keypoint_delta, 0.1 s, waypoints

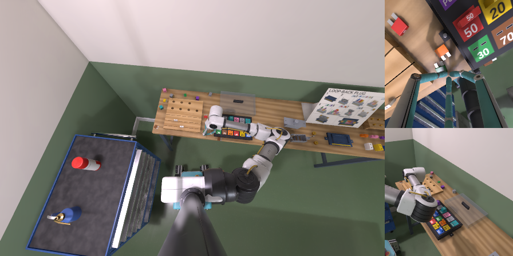R 107 1076 367, -12 98 -13, 30 -9 -95, 6, tips 0 -11 200, 8 4 200, -8 4 200. Base. Camera 1093, 0 93 36, 100 0 0

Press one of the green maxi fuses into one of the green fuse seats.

R500491500500500503502499495t500499501i500501500m500500500 B500500500
